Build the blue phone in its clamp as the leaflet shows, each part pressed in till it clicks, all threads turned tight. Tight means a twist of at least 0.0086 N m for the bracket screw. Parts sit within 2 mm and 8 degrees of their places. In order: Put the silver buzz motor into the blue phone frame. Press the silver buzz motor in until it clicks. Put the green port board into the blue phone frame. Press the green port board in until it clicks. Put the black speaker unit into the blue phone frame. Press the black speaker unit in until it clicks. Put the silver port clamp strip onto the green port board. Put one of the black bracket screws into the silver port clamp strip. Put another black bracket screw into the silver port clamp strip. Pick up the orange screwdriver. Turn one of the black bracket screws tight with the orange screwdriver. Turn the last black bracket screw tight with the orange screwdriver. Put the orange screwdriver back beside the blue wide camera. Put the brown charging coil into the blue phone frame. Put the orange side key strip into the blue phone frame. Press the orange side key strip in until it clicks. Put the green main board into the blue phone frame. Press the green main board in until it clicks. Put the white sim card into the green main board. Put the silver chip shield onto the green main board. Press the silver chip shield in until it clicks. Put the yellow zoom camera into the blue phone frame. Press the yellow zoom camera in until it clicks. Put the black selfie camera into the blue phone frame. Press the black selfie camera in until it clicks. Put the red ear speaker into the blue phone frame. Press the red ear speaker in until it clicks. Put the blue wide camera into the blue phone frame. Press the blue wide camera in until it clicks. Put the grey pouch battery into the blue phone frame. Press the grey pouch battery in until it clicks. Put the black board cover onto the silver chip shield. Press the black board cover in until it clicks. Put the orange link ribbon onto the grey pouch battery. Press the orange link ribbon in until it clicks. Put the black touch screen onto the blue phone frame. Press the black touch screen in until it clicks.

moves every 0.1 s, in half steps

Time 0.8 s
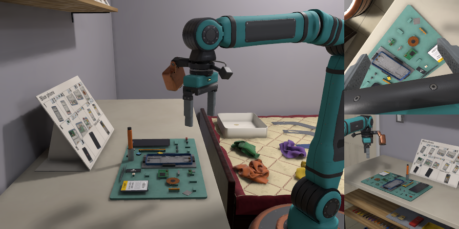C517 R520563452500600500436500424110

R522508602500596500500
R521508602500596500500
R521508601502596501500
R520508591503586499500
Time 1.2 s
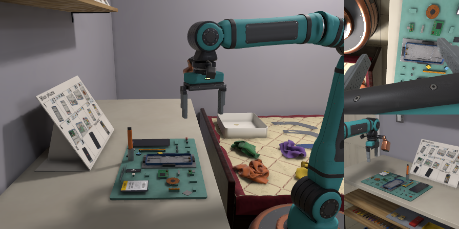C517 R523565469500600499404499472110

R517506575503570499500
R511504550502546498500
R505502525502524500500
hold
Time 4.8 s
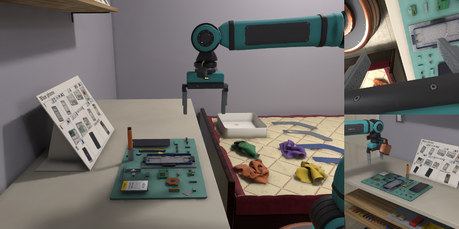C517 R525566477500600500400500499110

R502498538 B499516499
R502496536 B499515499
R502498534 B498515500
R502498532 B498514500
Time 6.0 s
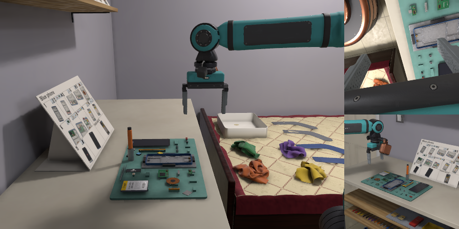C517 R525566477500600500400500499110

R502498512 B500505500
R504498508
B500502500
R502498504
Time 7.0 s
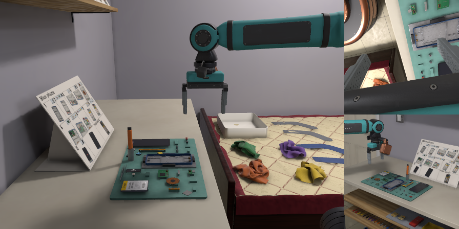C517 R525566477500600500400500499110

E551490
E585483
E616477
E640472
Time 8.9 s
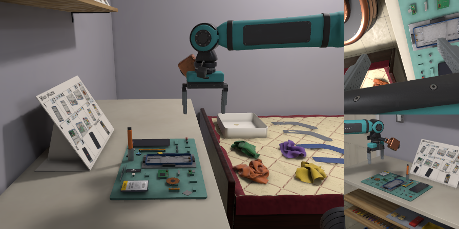C517 R525566477500600500400500499110

E451540
E416569
E385594
E366610
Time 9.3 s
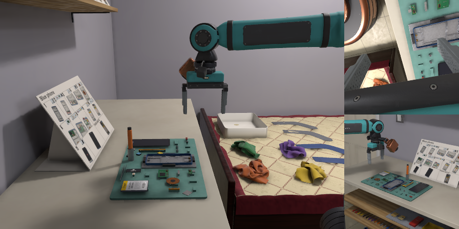C517 R525566477500600500400500499110

E361614
E372606
E397585
E433555
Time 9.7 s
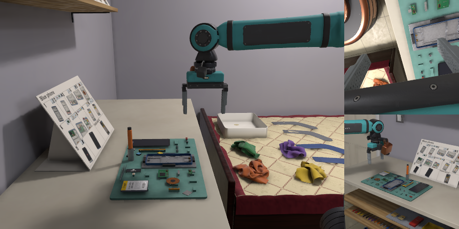C517 R525566477500600500400500499110

hold
hold
hold
hold
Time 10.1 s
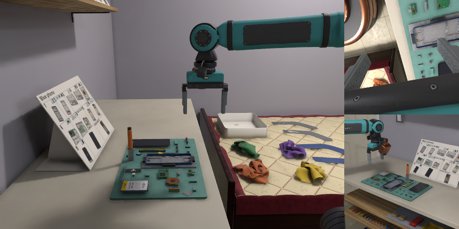C517 R525566477500600500400500499110

hold
hold
R486508510
R468518522500498500460
R440536538494498500460
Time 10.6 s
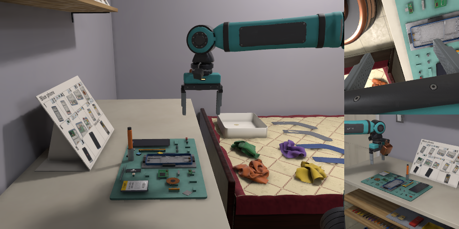C517 R522568480500600500400500499087

R424546549488498500460
R411554557482498500460
R409556559480498500460
R409556558480498502476
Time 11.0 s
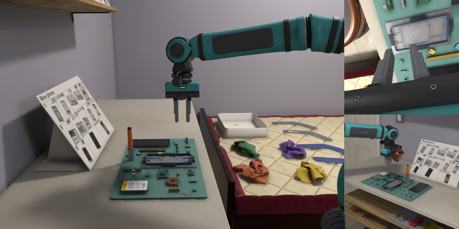C517 R506578489501599489400501497020

R411556558484498502500
R410556558490498502500
R412558557
R412558557498496500500
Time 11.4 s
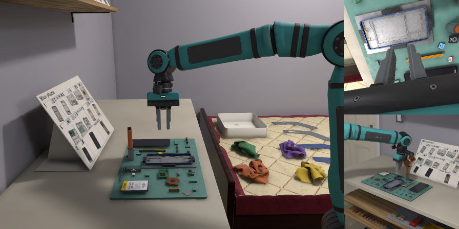C517 R490588500501598483400500496021

R412560557
R410562556
R411562556502498502500
R411562555
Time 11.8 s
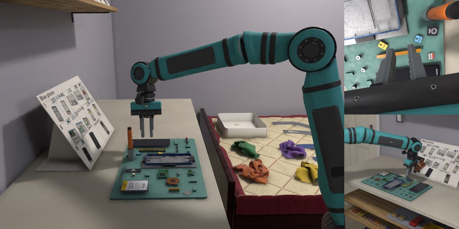C517 R474599510501598482400500494021

R415560553502498502500
R427550544
R446538533500498500500
R469520518
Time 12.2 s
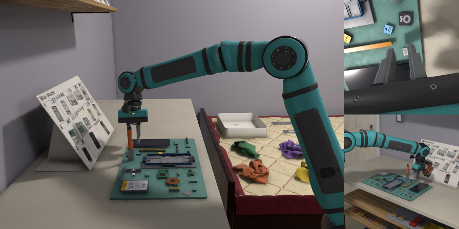C517 R462608518502598482400501493021

hold
hold
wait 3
R502496498
R502494498
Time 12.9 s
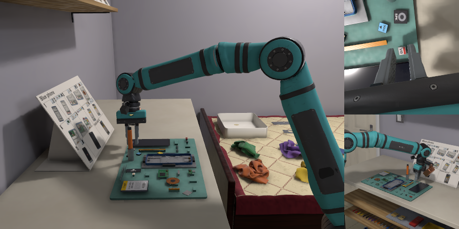C517 R461609518502598483400500493021

hold
hold
hold
R502512498500506502500
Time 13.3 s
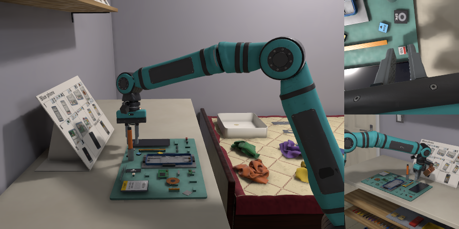C517 R461609518502598483400500493021

R504526500500512502500
R504532500500512500500
R504526500
R500516498
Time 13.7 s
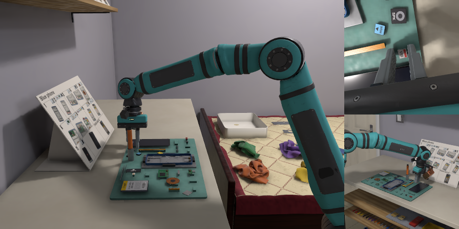C517 R461614519500598482400500499021

R502510498
hold
hold
hold
R500496498500500500491
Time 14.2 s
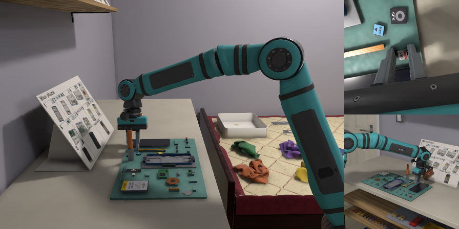C517 R461615519500598482400500499021

hold
hold
hold
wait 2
R502494498
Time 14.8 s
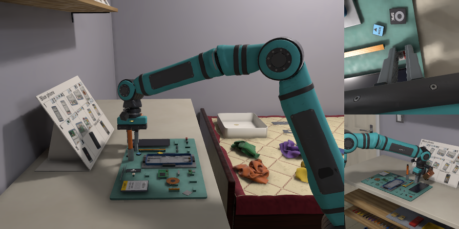C517 R461615519501598482400500499013

R502490498
R502482498
R502474498
R502472498
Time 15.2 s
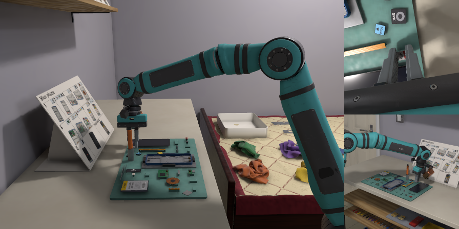C517 R461612518501598482400500499013

R504472498
R518480488
R538486476
R564490457
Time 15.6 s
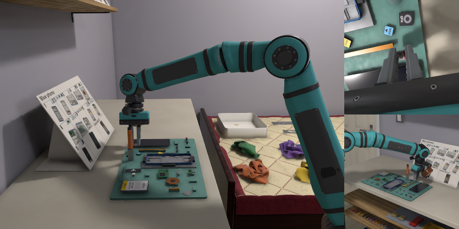C517 R463610517501598482400500499013

R585490445
R597490437
R601492435
R601494433
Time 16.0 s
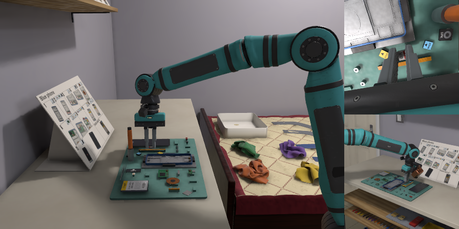C517 R479608507500598482400500499013

R599496433
R601498433
R601498435
R601500435
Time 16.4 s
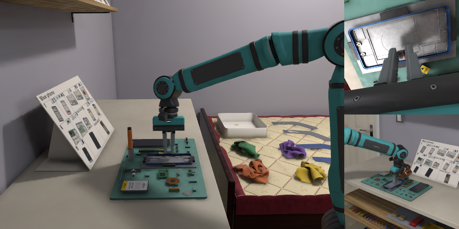C517 R498609494500598482400500499013

R597500437
R585502445500500500500
R564502457
R538502474
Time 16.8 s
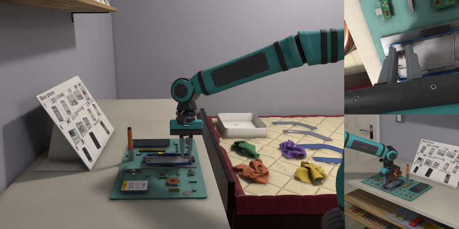C517 R512609485500598483400500499013

hold
hold
R502496500
hold
hold
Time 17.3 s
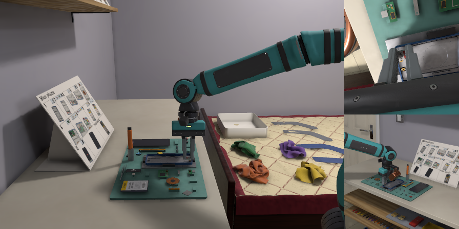C517 R513609485500598482400500499013

hold
R502502498
R502506498
R502508498
R500508498
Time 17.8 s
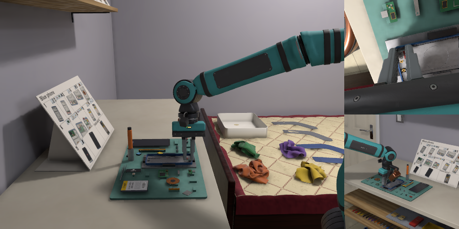C517 R513610484500598482400500499013

hold
R502502498500500500504
hold
R502498500500500500493
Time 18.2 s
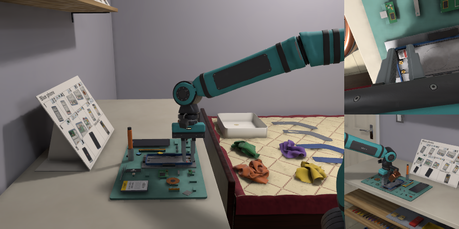C517 R513611484500598482400500499017

R502498500500500500482
hold
hold
R502498500502500500500
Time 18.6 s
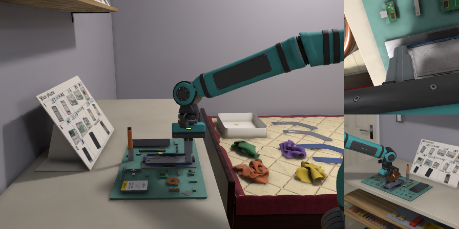C517 R513611484500598482400500499000

R500498502510500500500
R498498506520500500500
R496496508526500502500
R496498508528500502500
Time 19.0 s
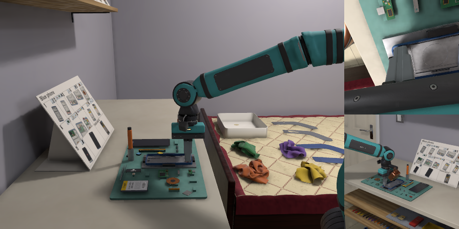C517 R513611486500600493400500499000

R498502506520500500500
R500508502
R502512502
R502512500
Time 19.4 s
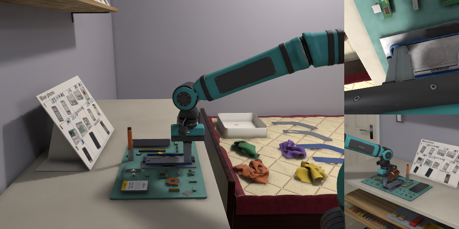C517 R512613486500600500400500499000

R502512500
R502514500
R502516500
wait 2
R502498500
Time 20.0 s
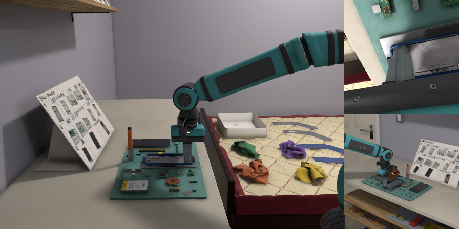C517 R512613486500600500400500499000

R502486500
R502478500
R504472496
R506476482
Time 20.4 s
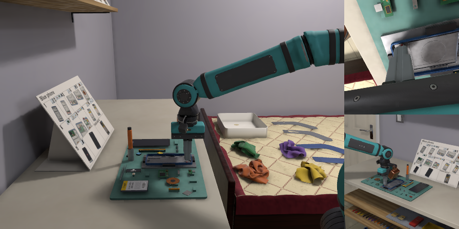C517 R512610486500600500400500499000

R506480464500500500529
R511486440
R515490422
R517496424
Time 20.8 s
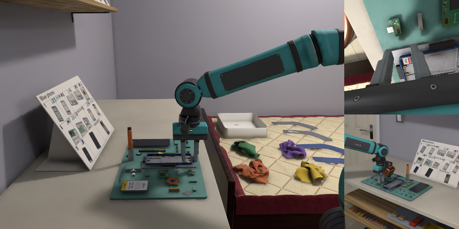C517 R514608478500600500400500499029

R513502438
R508502462
hold
hold
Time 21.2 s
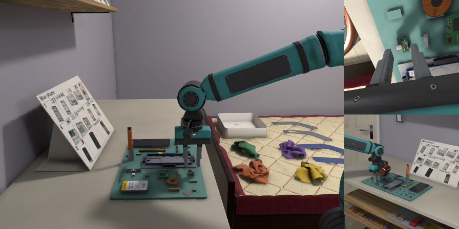C517 R515609469500600500400500499029

hold
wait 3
R502500502
hold
hold
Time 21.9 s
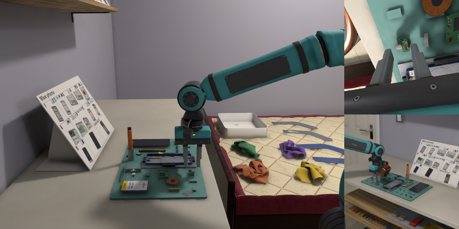C517 R515609470500600500400500499029

hold
R500510498
R500522498500502502500
R500530498
R500526500
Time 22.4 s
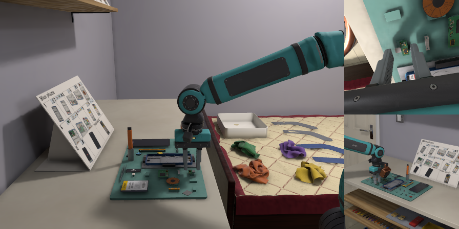C517 R515611470500600500400500499029

hold
R502506500
hold
R502498498500500500491
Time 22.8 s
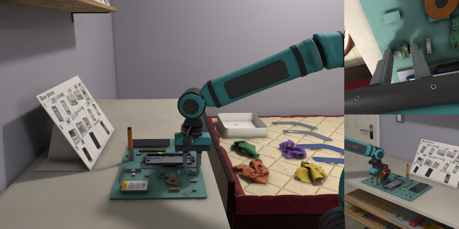C517 R515614470500600500400500500029

hold
hold
hold
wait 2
R502488500
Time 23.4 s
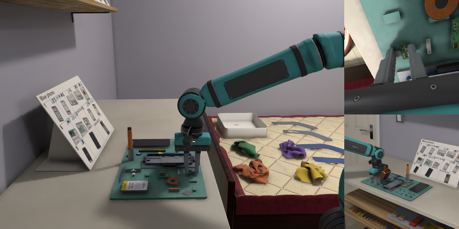C517 R515614469500600500400500500021

R502478500
R502472500
R502474504
R500478522
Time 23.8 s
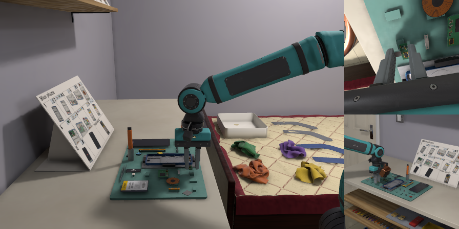C517 R515610470500600500400500500021

R496482546
R492488582
R492494604
R492500604500498500500
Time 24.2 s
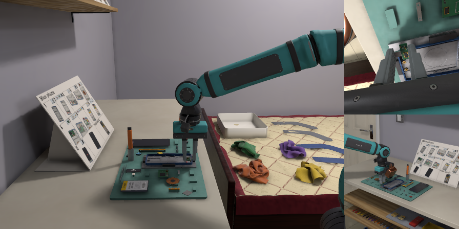C517 R514608484500600499400500500021

R494504584
R498504550
hold
R502498504
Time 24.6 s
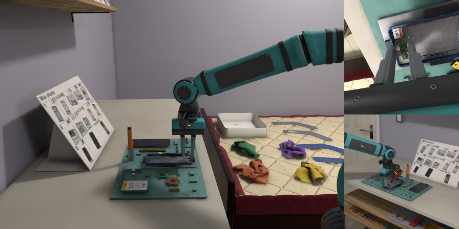C517 R513609493500600499400500499021

R502496500502500500500
hold
R500498498
R500504498
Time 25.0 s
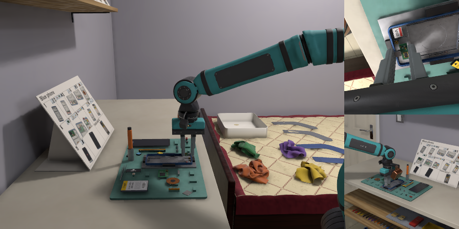C517 R513609493500600500400500499021

R500510496
R502512498
R502510498
hold
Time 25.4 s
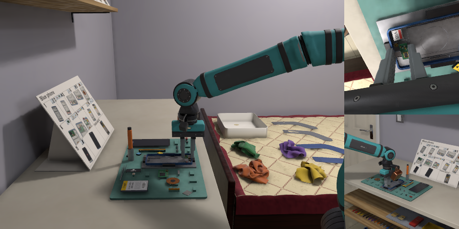C517 R513611492500600500400500499021

R502502498500500500503
hold
R502498498500500500475
hold
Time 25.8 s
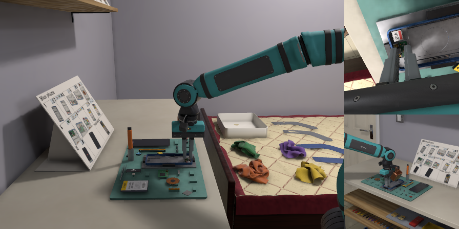C517 R513612492500600500400500499000

hold
hold
R500498500
R492498502
R484498502
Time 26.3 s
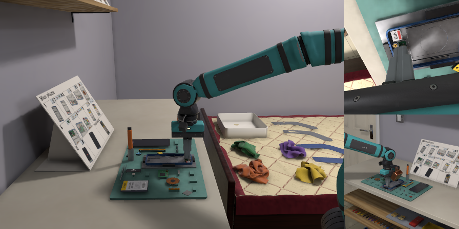C517 R512612492500600500400500499000

R484502502
R492506500
R498510500
R502512498
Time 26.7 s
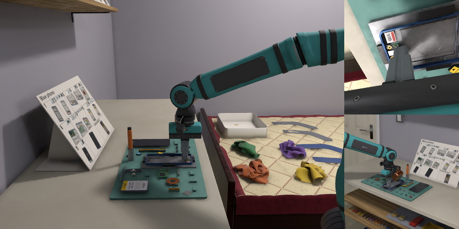C517 R510613493500600500400500499000

R502512498
R502514498
hold
hold
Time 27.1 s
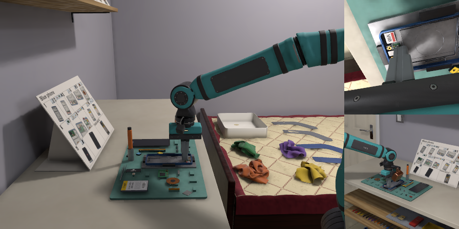C517 R510613493500600500400500499000

R502498500
R502484500
R502476500494500500500
R498470500488500500500
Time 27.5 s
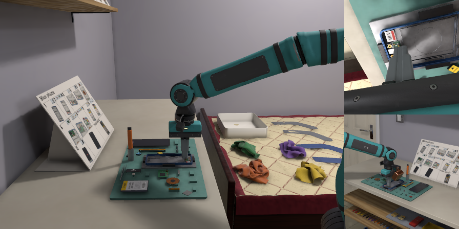C517 R510611493500600498400500499000

R484478508482502500500
R462486520480504500528
R434490531480506500500
R408490538482508500500
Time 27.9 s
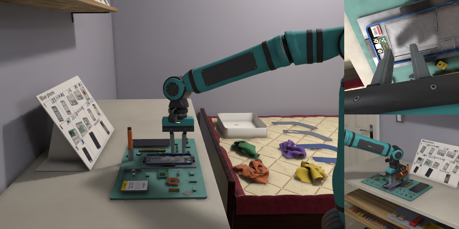C517 R503609496500599487400500501028

R392490539488510500500
R387494534494512500500
R385494528498512502500
R383498523500512502500
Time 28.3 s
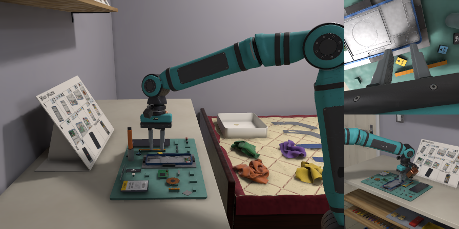C517 R485608502499598483400501507028

R383500517500512502500
R385502513500512502500
R402502507500510502500
R424500504
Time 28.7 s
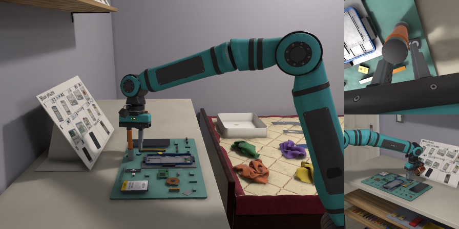C517 R463609505498598483401500515028

R458500500500504500500
R482498499
hold
R502496498500500502500
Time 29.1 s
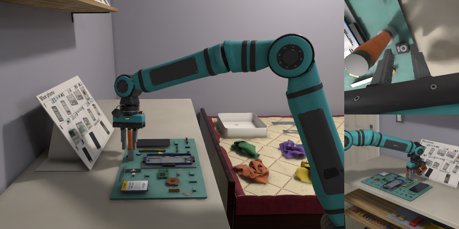C517 R459609505498598483401501516028

hold
hold
hold
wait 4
R502510498
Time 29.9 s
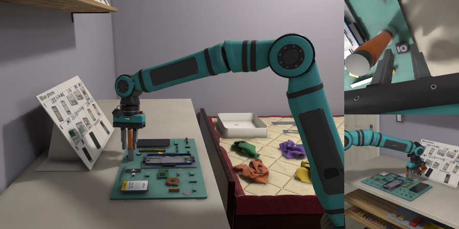C517 R459609505497598483401500516028

R502524498
R502530498500502500500
R502526498
R502516498
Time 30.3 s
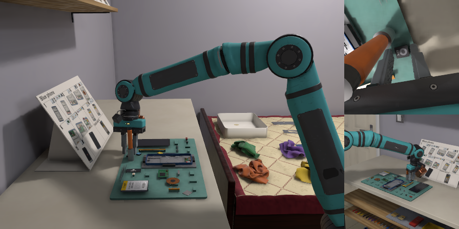C517 R459614505497598483401500517028

R502510498
hold
hold
hold
R502498498500500500492
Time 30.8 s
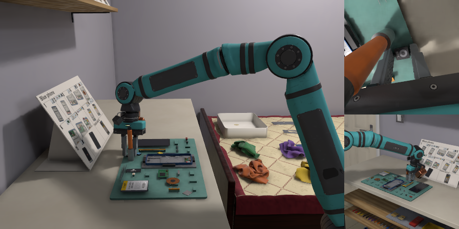C517 R459615505497598483401500517028

hold
hold
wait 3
R500494498
R500490498
